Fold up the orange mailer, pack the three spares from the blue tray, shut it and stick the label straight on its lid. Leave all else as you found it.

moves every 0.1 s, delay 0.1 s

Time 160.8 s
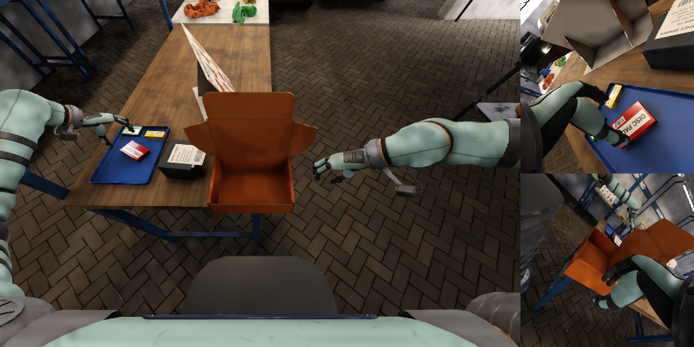C558 R543602304487599503404486525029t513518604i518560605m504560605e625529262 L381614351502600500451500413070t513502605i518420605m503419605e377579260 E500550

L499505500500499501500
L501501499500499501500
L501499499
hold
hold
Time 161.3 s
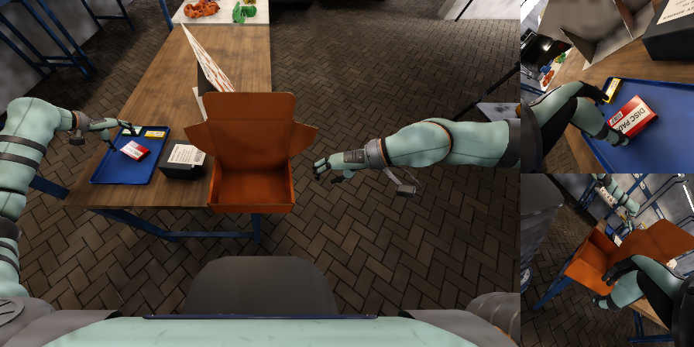C558 R543602304487599503404486525029t513518604i518560605m504560605e625529262 L380618352500600500453500412070t513502605i518420605m503419605e378580261 E500550

hold
R501499498 L501498499
hold
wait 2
L503514498501502500500
L505529498501504500500
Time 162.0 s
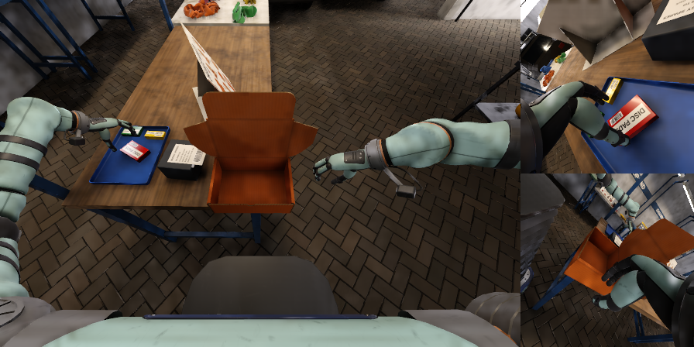C558 R543602304487599503404486525029t513518604i518560605m504560605e625529262 L380619352500600500452500412070t513502605i518420605m503419605e378580261 E500550

L503530498
L501524499
L501513499
hold
hold
